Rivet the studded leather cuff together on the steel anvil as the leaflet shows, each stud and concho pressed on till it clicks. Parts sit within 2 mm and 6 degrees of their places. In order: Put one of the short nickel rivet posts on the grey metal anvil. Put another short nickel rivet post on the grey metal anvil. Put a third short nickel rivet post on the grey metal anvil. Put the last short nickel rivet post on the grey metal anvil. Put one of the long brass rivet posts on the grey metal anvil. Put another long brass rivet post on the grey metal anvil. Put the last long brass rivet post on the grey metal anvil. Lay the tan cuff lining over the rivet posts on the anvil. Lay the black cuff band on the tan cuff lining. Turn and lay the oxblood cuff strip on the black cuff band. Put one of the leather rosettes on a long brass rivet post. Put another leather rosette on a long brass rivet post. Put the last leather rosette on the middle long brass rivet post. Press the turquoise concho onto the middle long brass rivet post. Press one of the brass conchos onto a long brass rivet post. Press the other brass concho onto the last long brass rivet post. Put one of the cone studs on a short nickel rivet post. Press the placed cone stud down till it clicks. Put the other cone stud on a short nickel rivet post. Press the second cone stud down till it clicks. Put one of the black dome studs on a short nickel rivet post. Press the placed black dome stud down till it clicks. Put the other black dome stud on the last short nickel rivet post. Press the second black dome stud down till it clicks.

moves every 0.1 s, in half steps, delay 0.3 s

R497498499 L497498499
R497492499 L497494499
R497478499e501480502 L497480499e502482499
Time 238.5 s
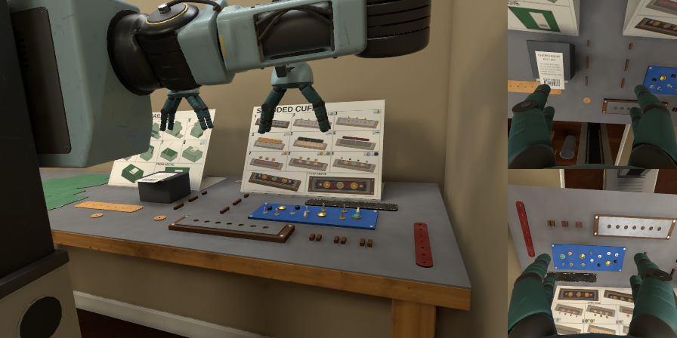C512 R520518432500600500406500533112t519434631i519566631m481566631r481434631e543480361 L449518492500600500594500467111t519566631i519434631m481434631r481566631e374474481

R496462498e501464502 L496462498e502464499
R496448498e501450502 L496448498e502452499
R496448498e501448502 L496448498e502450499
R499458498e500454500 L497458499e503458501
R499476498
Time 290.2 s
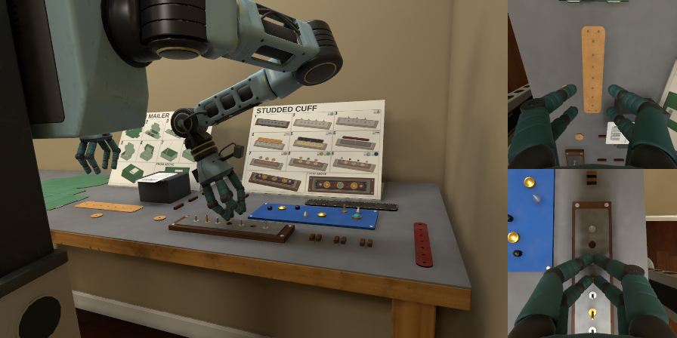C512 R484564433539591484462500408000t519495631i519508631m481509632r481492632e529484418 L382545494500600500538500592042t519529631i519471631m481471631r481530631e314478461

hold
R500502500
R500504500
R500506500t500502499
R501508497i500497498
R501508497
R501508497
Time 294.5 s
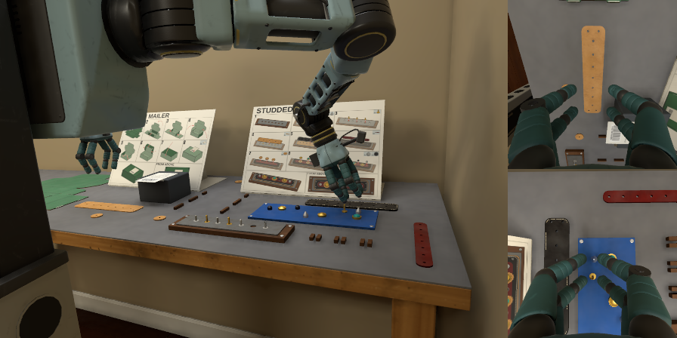C512 R554562449539591484462500408014t519485631i519515631m481515631r481485631e543476391 L383545494500600500538500592042t519529631i519471631m481471631r481530631e314478461

hold
hold
hold
hold
R497508499
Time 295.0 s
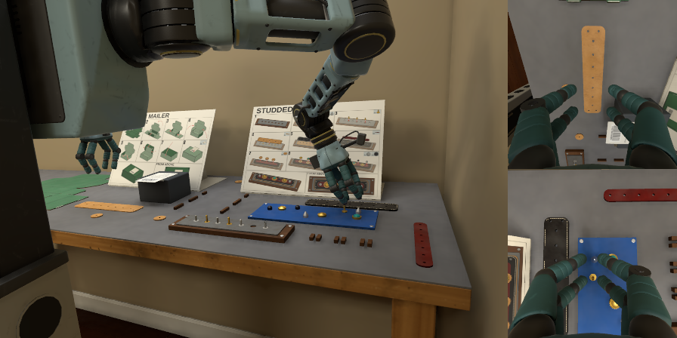C512 R554563449539591484462500408014t519485631i519515631m481515631r481485631e542476391 L383545494500600500538500592042t519529631i519471631m481471631r481530631e314478461

R496516498
R496520498
R496518498
R499514498
R499510498
R499506498
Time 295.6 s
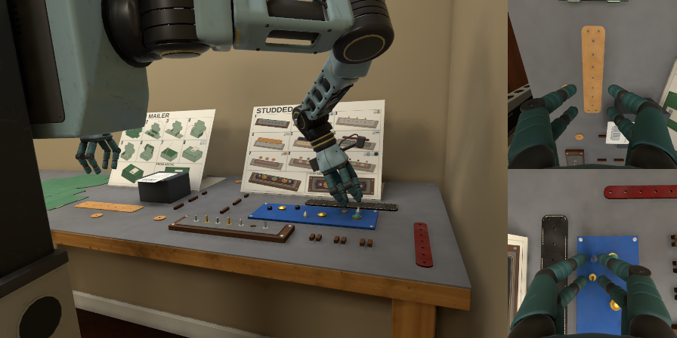C512 R554565449539591484462500408014t519485631i519515631m481515631r481485631e542478392 L383545494500600500538500592042t519529631i519471631m481471631r481530631e314478461

hold
hold
hold
hold
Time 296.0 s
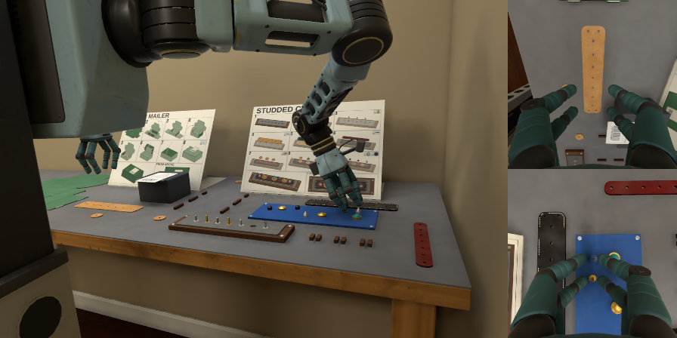C512 R554567449539591484462500408014t519485631i519515631m481515631r481485631e542478393 L383545494500600500538500592042t519529631i519471631m481471631r481530631e314478461

Rt500505500i500495500m500495500r500505500
R501500497
Rt500505500i500495500m500495500r500505500
Rt500505500i500495500m500495500r500505500
Rt500505500i500495500m500495500r500505500
R499498498t500505500i500495500m500495500r500505500
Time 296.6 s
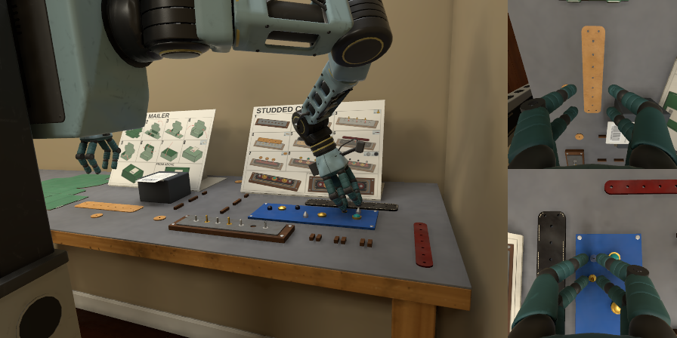C512 R554568449539591484462500408005t519489631i519510631m481511631r481489631e542478393 L383545494500600500538500592042t519529631i519471631m481471631r481530631e314478461

Rt500502499i500496498m500496498r500504498
Rt500502498i500495497m500494497r500506497
R499490498t500501498i500496497m500495497r500505497
R499472498i500497498
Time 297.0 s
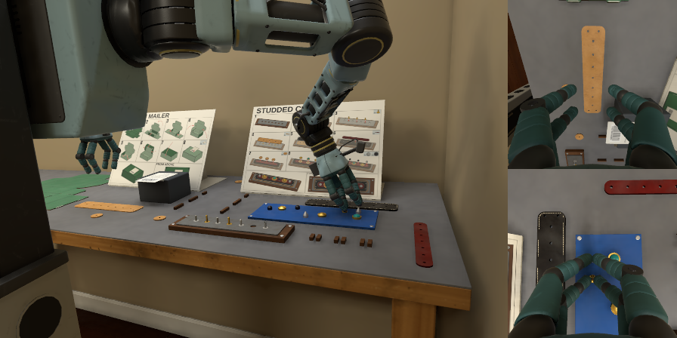C512 R554567449539591484462500408000t519493631i519507631m481508632r481491632e542478393 L383545494500600500538500592042t519529631i519471631m481471631r481530631e314478461

R493458497
R483454492e504480488
R456458482
R422464468
R391472457
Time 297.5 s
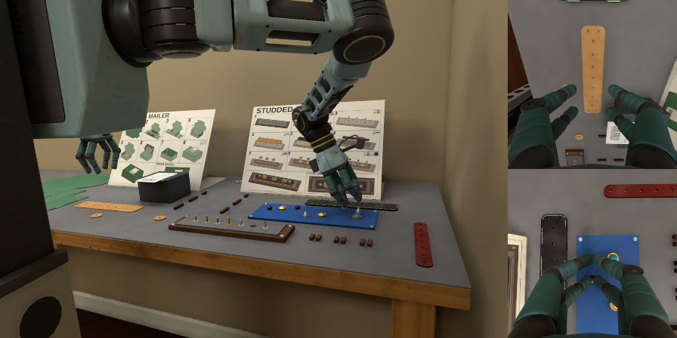C512 R553563449539591484462500407000t519493630i519506630m481508631r481491631e543476390 L383545494500600500538500592042t519529631i519471631m481471631r481530631e314478461

R375482450
R369492447
R367498448
R367502448e490506541
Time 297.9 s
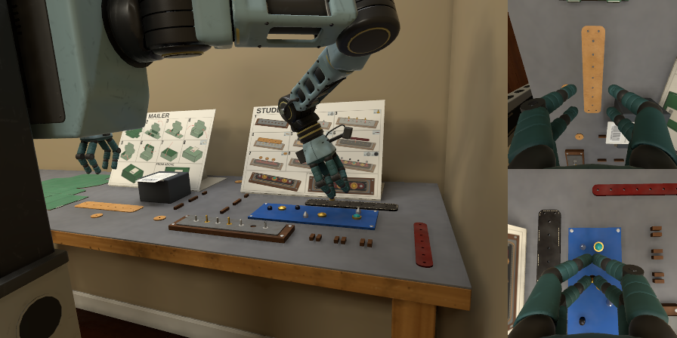C512 R538557443539591485462501407000t519493630i519506630m481508631r481491631e543475388 L383545494500600500538500592042t519529631i519471631m481471631r481530631e314478461

R367504448e485506556
R374510448
R386516453
R411522463
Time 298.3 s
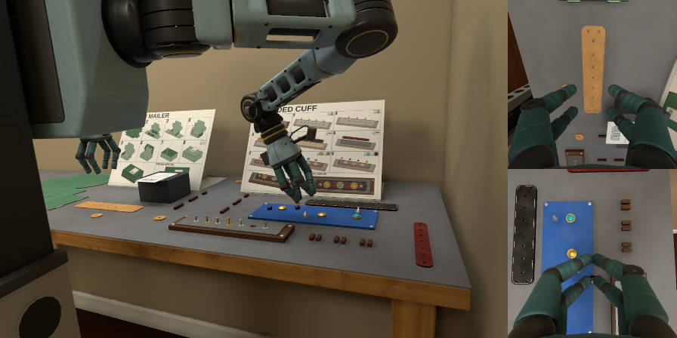C512 R516557435540590485462501407000t519493630i519506630m481508631r481491631e542476393 L383545494500600500538500592042t519529631i519471631m481471631r481530631e314478461

R439526474
R466526486
R486522492
R495518496
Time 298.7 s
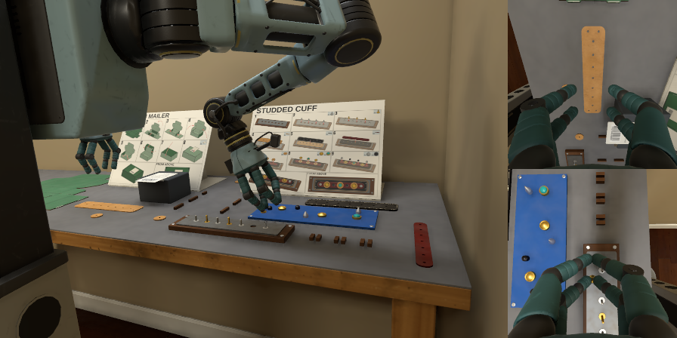C512 R500560429540590484462501407000t519493630i519506630m481508631r481491631e539479402 L382545494500600500538500592042t519529631i519471631m481471631r481530631e314478461

R498512497
hold
R499502498
hold
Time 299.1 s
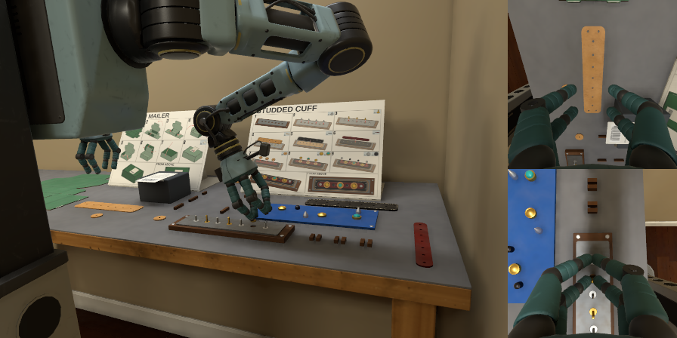C512 R498563428539591484462500408000t519493630i519506630m481508631r481491631e538481404 L383545494500600500538500592042t519529631i519471631m481471631r481530631e314478461

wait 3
R501502497
R501504497
R501506497
R501508497
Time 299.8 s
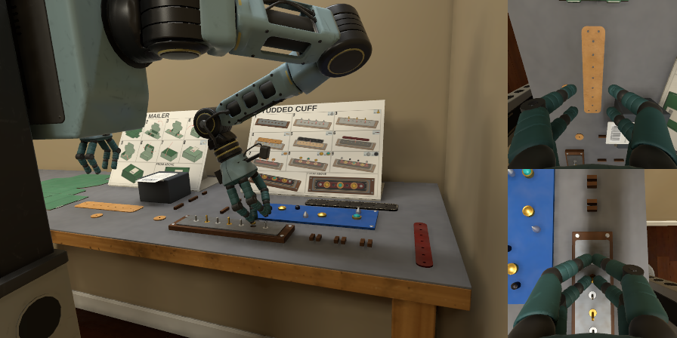C512 R498564428539591484462500408000t519493630i519506630m481508631r481491631e538481404 L382545494500600500538500592042t519529631i519471631m481471631r481530631e314478461

R501508497
R499508498
hold
hold
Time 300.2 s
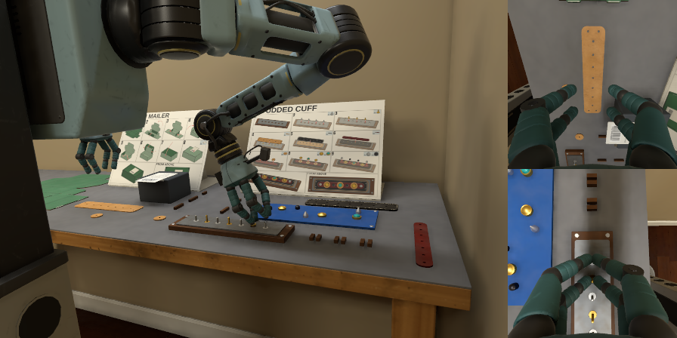C512 R498565428539591484462500408000t519493630i519506630m481508631r481491631e537482404 L382545494500600500538500592042t519529631i519471631m481471631r481530631e314478461

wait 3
Rt500499500i500499499m500498498r500502498
Rt500492501i500508501m500506500r500494500
Rt500483501i500518501m500516500r500485500
Rt500482501i500520501m500518501r500482501
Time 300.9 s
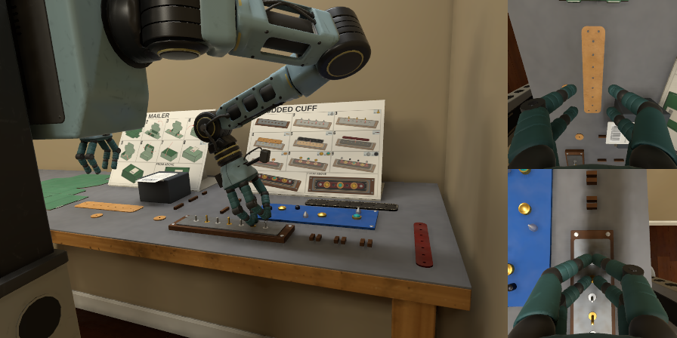C512 R498566428539591484462500408000t519493630i519506630m481509631r481491631e537482405 L382545494500600500538500592042t519529631i519471631m481471631r481530631e314478461

hold
Rm500507500r500493500
hold
hold
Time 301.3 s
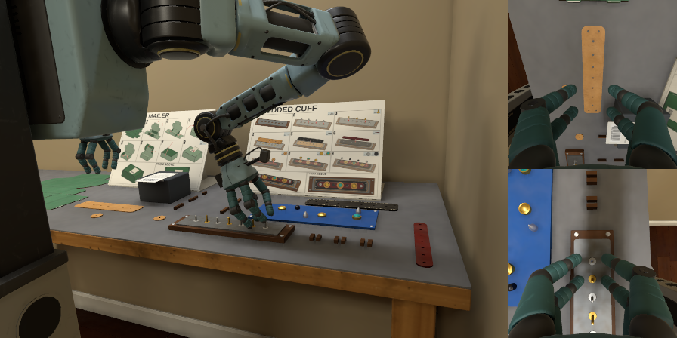C512 R498566428539591484462500408034t519474631i519525631m481525631r481475631e537482405 L382545494500600500538500592042t519529631i519471631m481471631r481530631e314478461

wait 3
R502498499
R502490499
R501476497
R507466500500498500500
R521466504499496503500
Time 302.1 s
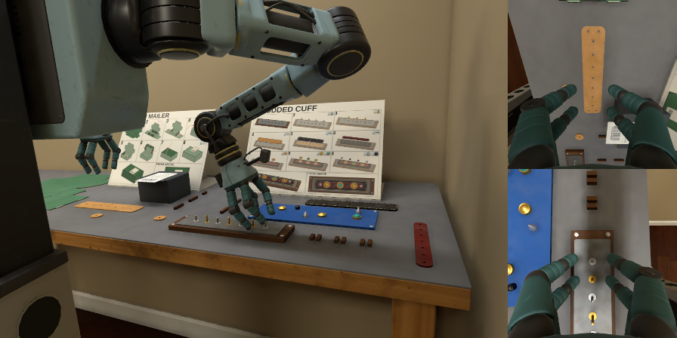C512 R498566428539591484462500408039t519473631i519528631m481527631r481473631e537482404 L382545494500600500538500592042t519529631i519471631m481471631r481530631e314478461

R549470515500490504500
R581478525501482509500
R608480534502476511500 L501522497
R622480538502472511500 L501564497e511510510
